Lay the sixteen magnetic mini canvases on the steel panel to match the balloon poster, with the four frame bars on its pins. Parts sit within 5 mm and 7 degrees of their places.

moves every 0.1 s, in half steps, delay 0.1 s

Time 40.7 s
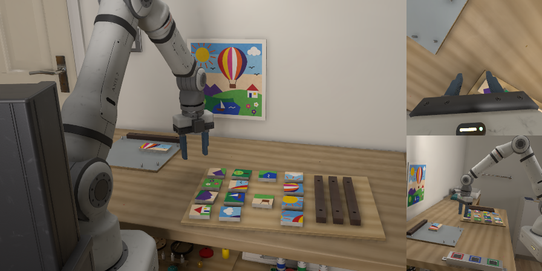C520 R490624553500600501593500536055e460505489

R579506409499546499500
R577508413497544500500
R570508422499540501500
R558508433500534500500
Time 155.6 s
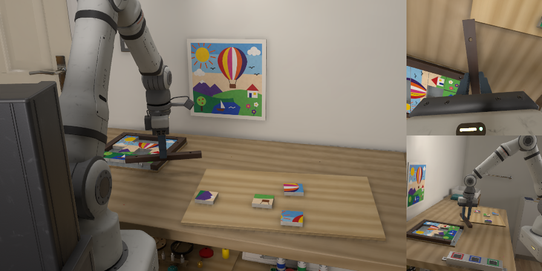C520 R458623557500600500500500400021e444503490

R390508558501538501500
R400508551501534501500
R417506543501528501500
R441506533500520500500
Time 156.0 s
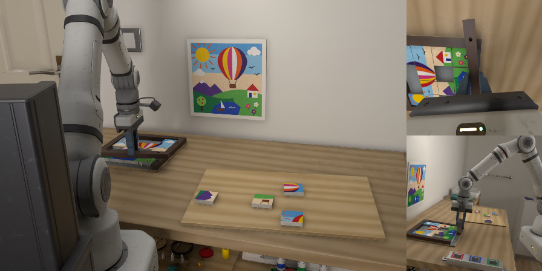C520 R435625568500600501474501403021e435507497

R459504521500512500500
R480502510501506501500
hold
hold
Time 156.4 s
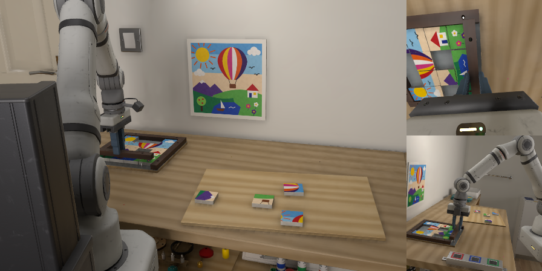C520 R428625572500600501466501406021e432509499

hold
hold
R500500497
R497504494
R496504490499502499500
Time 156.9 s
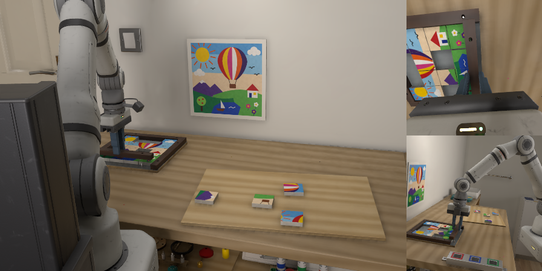C520 R428626572499600501466501406021e432509499

R496504490
R498506491
R499508493
R499508496
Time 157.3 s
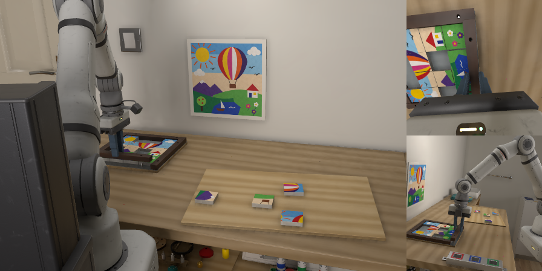C520 R427627570500600500465500406021e432509499

R499508499
R500508500
R500508500
R500508500
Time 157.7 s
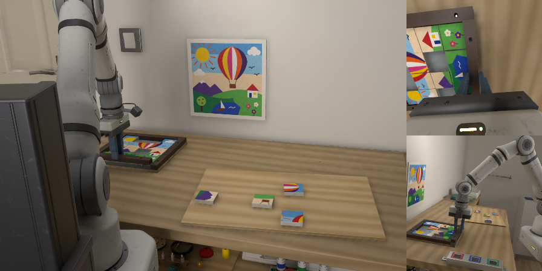C520 R427629570500600501465501406021e431509500

R501510499
R500510500
R500508500
R500506500
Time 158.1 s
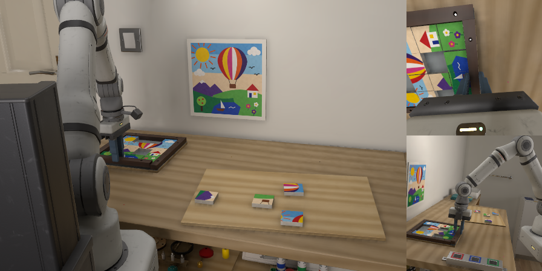C520 R427631570500600500465500406021e431510501

hold
hold
hold
hold
R500498500500500500534
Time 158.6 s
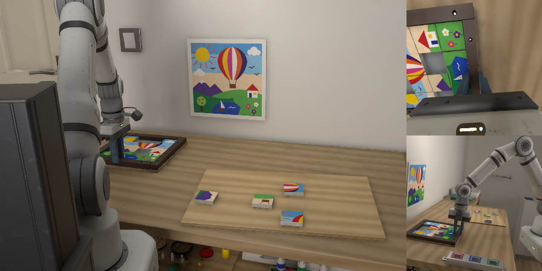C520 R427632570500600500465500406021e431511501

hold
hold
hold
hold
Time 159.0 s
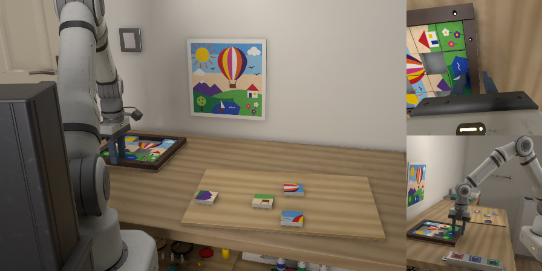C520 R427631570500600500465500406043e431510501

hold
R500496500
R500484500
R503472497
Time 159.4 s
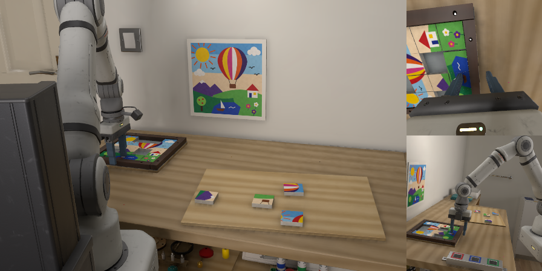C520 R427630570500600500465500406055e431510500

R516478491
R535488485500498500500
R556492476
R577492465500496500500
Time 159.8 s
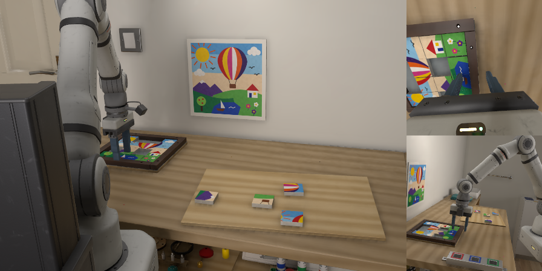C520 R432627568500600501466501406055e433508498

R595490456500494500500
R608492449500494500500
R614492447500494500500
R614494447500494500500
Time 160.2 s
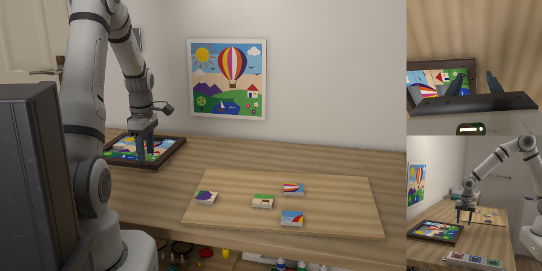C520 R457625557500600501470501404055e445503490

R615494448500494500500
R615496448499494499500
R615498448499496499500
R614500447499496499500
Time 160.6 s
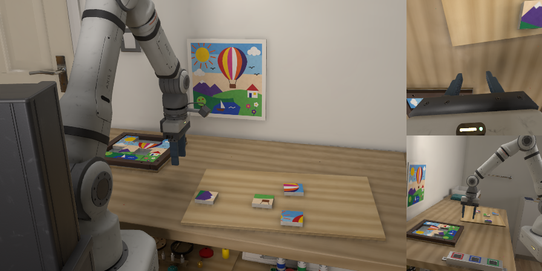C520 R479624547499600501474501403055e453501485

R614500447499494499500
R615500448499494499500
R615502448500494500500
R615504448500494500500
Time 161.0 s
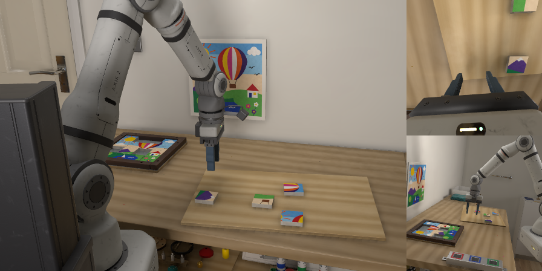C520 R504624536499600501478501402055e464502480

R615504448499494499500
R617506450500494497500
R615508448500494497500
R611508450499496499500
